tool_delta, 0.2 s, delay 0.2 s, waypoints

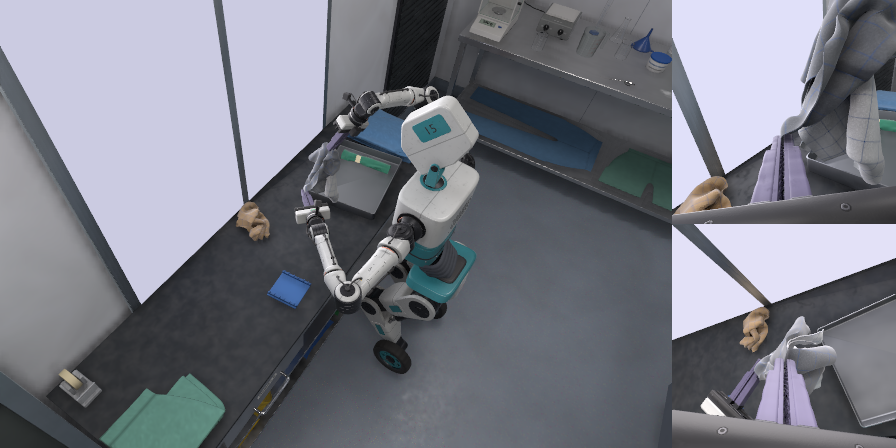R 50 1230 1366, -48 87 5, 74 37 56, 3. L -48 1411 1284, -24 23 94, 97 0 25, 3. Base. Camera 1639, 4 78 62, 100 -6 0

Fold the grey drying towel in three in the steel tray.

R470497522500500500497 L486478459501502500503 B500500500
